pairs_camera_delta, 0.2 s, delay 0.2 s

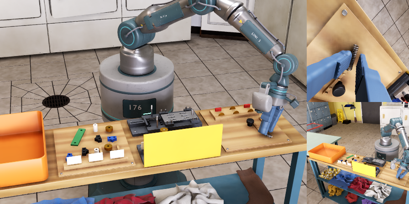R 396 102 1668, -23 93 29, -71 4 -70, 15. Base. Camera 1725, 0 -87 -48

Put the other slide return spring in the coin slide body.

position x=-11 y=+12 z=-1 rotation rx=-0.5 ry=+4.4 rz=+2.4 | base forward=+0 left=+0 turn_left=+0.0
